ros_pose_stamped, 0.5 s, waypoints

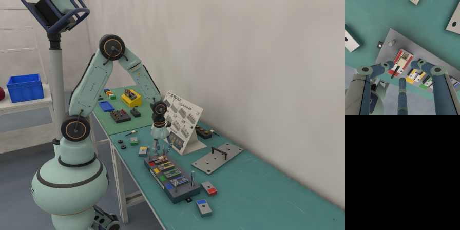R 355 -62 105, 1 0 -100, 0 -100 0, 43, tips 0 -30 146, 25 14 146, -26 15 147. Base. Camera -96 -1035 765, 44 81 -39, 88 -48 -2
pose: {position: {x: 0.3549, y: -0.0621, z: 0.1052}, orientation: {x: -1.000, y: 0.000, z: -0.005, w: 0.001}}
gripper: {position: 0.0435}
thumb: {thumb_x: 0.0000, thumb_y: -0.0297, thumb_z: 0.1462}
index: {index_x: 0.0251, index_y: 0.0145, index_z: 0.1459}
middle: {middle_x: -0.0264, middle_y: 0.0153, middle_z: 0.1465}
base: {forward: 0.0000, left: 0.0000, turn_left: 0.000}

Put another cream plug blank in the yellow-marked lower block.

pose: {position: {x: 0.3565, y: 0.0512, z: 0.1359}, orientation: {x: -0.999, y: -0.034, z: -0.004, w: -0.001}}
gripper: {position: 0.0442}
thumb: {thumb_x: 0.0000, thumb_y: -0.0296, thumb_z: 0.1462}
index: {index_x: 0.0263, index_y: 0.0155, index_z: 0.1469}
middle: {middle_x: -0.0266, middle_y: 0.0149, middle_z: 0.1467}
base: {forward: -0.0001, left: 0.0000, turn_left: 0.000}
